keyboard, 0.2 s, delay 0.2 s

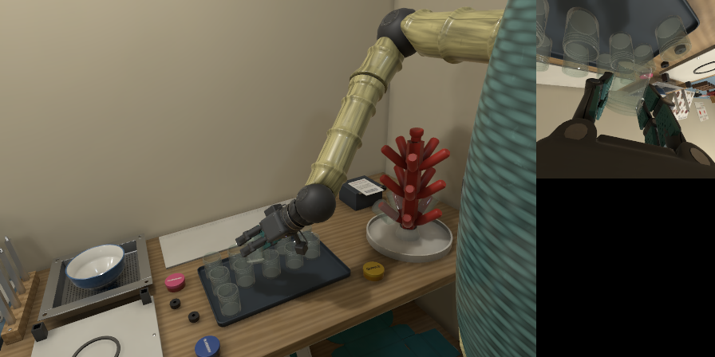R -89 524 746, -68 64 35, -65 -31 -70, 50. Camera 673, -4 42 91, 100 9 0

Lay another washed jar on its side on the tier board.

> d2 r6 w24 k6 e5 l3 x9
